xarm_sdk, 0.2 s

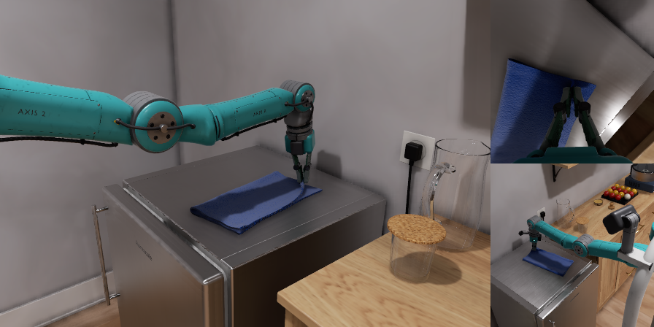R 1165 1 29, 17 0 -98, 55 -83 10, 4. Camera 397 -729 482, 57 74 -37, 79 -61 0
arm.set_servo_cartesian([1165.4, 1.5, 28.6, 174.2, -8.2, 34.3])
arm.set_gripper_position(39)

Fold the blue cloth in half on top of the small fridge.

arm.set_servo_cartesian([1164.9, 0.6, 28.9, 174.2, -8.2, 34.3])
arm.set_gripper_position(226)
